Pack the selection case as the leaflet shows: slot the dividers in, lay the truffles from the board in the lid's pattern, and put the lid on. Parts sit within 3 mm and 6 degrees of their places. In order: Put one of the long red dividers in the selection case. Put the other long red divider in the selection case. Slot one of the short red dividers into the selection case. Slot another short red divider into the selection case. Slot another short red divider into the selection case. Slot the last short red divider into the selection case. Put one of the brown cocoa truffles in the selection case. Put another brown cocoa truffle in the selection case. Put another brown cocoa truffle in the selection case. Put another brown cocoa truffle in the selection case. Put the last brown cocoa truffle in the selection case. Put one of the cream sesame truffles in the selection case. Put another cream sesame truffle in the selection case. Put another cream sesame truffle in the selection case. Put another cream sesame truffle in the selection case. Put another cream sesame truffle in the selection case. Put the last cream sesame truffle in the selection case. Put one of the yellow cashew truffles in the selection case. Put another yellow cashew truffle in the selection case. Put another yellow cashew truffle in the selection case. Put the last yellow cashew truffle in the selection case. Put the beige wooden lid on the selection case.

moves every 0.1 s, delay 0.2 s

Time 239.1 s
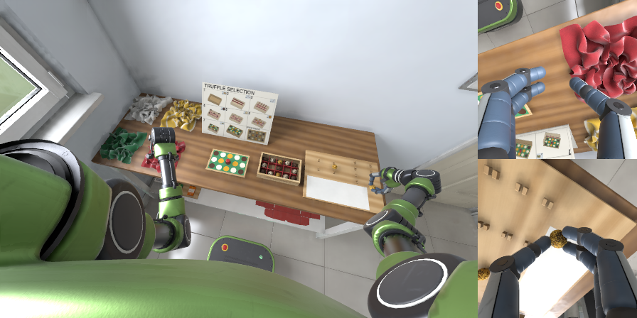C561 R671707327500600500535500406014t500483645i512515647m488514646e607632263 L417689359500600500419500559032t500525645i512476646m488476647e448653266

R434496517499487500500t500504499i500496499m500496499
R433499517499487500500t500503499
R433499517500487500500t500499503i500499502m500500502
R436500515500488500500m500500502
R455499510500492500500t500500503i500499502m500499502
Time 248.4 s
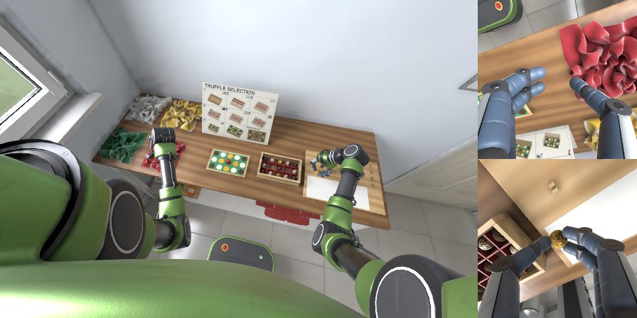C561 R600702346502600499576498435014t500484645i512515646m488514647e573647258 L417689359500600500419500559032t500525645i512476646m488476647e449653266

R433499516500492500500
R433499516500493500500
R434499516500493500500
R436500515500493500500
R440501514500493500500
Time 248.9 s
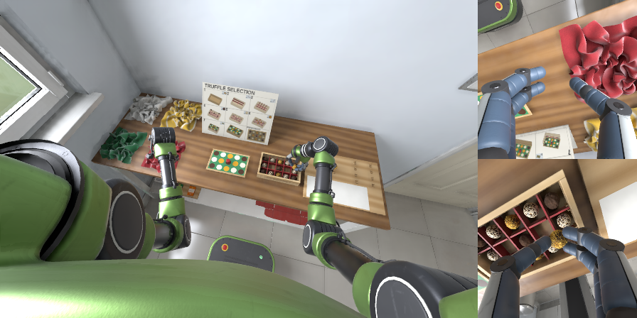C561 R572702354503600498583497444014t500484645i512515646m488514647e566648260 L417689359500600500419500559032t500525645i512476646m488476647e449653266

R453505511
R468508507500497501500
R483508503500498501500
hold
hold
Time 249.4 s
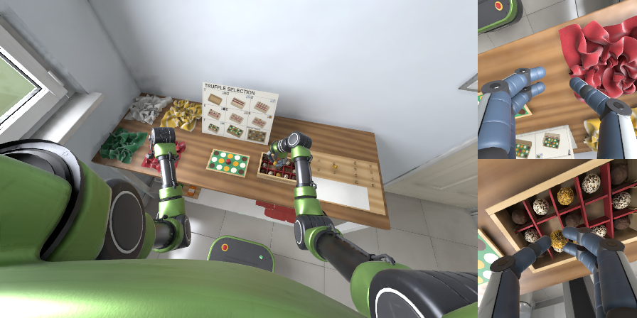C561 R550704359504600498587496451014t500484645i512515646m488514647e560646265 L418689359500600500419500559032t500525645i512476646m488476647e449653266

Rt500506498m500492497
R500499499501500500500
hold
hold
R501507499
